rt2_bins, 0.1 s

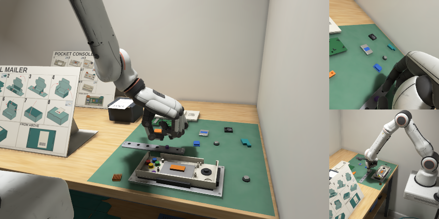R 587 -159 841, 1 -3 -100, 27 -96 3, 2, tips 24 49 155, 26 84 156, 8 62 105, -14 57 94, -31 56 84. Base. Camera -42 -303 1199, 91 21 -36, 21 -98 -4

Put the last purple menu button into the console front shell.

0 128 128 124 128 128 128 250 128 128 128 128 128 128 128 128 128 128 128 128 128 128 128 128 128 128
